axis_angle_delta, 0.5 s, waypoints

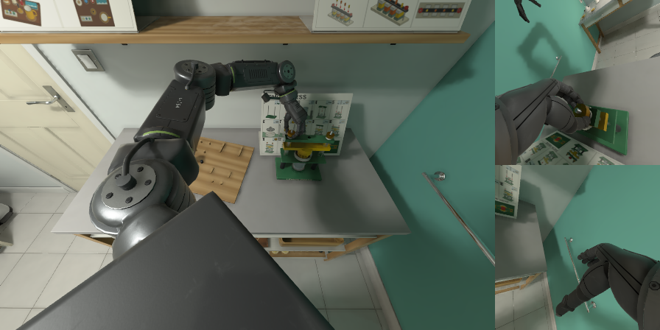R 520 -229 406, 0 0 -100, 100 0 0, 81, tips 13 -10 103, 18 89 104, 3 90 105, -11 90 102, -24 88 86. L 555 307 239, 0 0 -100, -2 100 0, 22, tips 16 -23 104, 20 -57 105, 5 -57 104, -9 -36 47, -18 -35 43. Base. Head 48 52. Camera 104 56 663, 41 46 -79, 74 -67 0

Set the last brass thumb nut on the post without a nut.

right position: -0.1 0.0 0.0; rotation: 0.99 -0.10 0.02 0.1
left position: 0.1 0.0 -0.1; rotation: 0.01 0.00 1.00 56.2; gripper: 3.1; thumb: -0.1 0.7 0.0; index: 0.0 -0.7 0.0; middle: 0.0 -0.7 0.0; ring: 0.0 0.0 0.1; little: 0.0 0.0 0.0
base: 0.0 0.0 0.0
